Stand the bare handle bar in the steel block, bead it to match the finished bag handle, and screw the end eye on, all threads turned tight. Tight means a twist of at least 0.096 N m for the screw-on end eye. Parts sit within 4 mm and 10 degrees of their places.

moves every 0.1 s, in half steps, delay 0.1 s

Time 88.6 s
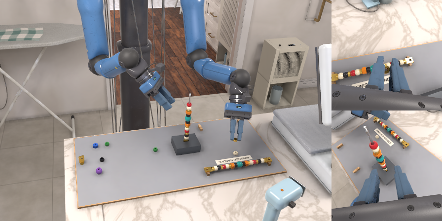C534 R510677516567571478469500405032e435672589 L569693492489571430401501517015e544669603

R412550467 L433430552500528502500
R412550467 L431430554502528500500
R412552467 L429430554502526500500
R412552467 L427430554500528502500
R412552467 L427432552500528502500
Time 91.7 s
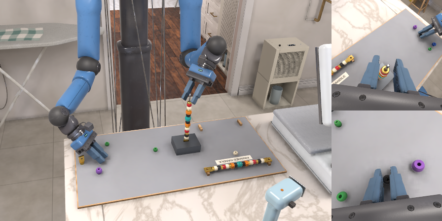C534 R450724493568571481472500404017e424671582 L527669514456570444421500562030e537672611

R524450509500502500500
R541430516 L502500502
R557424523 L508500508
R567422526 L515500519
R573424528500500498500 L530502534
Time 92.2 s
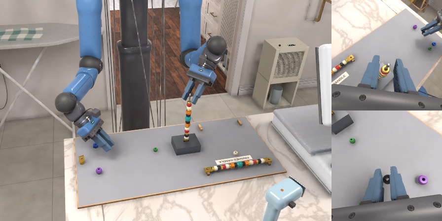C534 R458709496567572480471500404017e427672587 L528669514456570444421500562030e537672611

R575426526 L546508541
R577428528 L559528525
R579430528500500498500 L570548506500498498500
R581434526 L575564486
R583434527 L574570474
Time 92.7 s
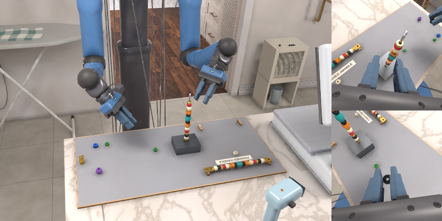C534 R479688504567571479470500404017e429673591 L542675521457570444421500561030e537673617

R583436527500502500500 L574572468502498500500
R583438529 L572574466
R585438529 L570574466500498498500
R585438527 L570576468
R587442525 L566576468500498498500
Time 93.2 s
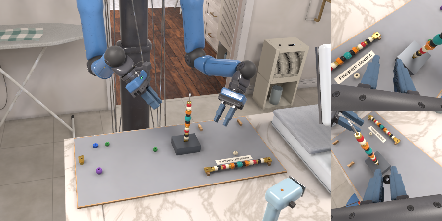C534 R503671512567571478469500405017e435672586 L562696513457571444421499561030e544671610

R585446521 L560574467500496498500
R573458516500502498500 L548566473
R558470509 L535552482
R536482504 L519532491
R516492501 L504514496
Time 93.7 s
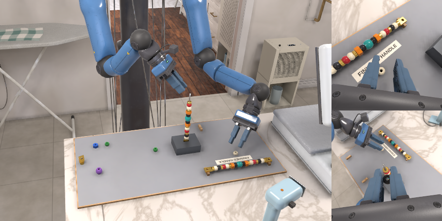C534 R524658517567571478468500405017e447668577 L577715505458571443420500560030e552667601

R504496500 L498504498
R500498500 L498500500
hold
hold
R508502498 L500510500
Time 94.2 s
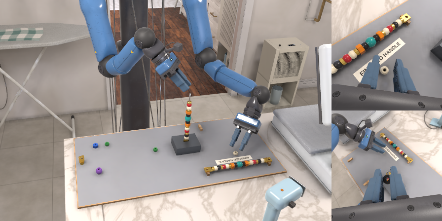C534 R526657517567571478468500405017e448667576 L577717505458571443419500559030e553667601

R516504495 L500520500
R522508493 L498526498
R522512493 L498528498500500500482
R514516497 L500520500
R504520498 L500510500
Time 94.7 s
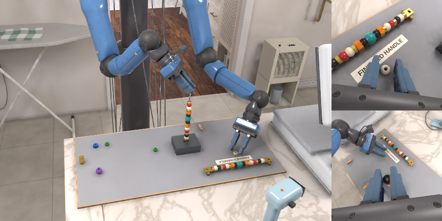C534 R531659515567571478469500405017e450667575 L577722504458571443419500559030e554667600

R500526500
R498530502500500500515
R498526502
R500518500
R500508500
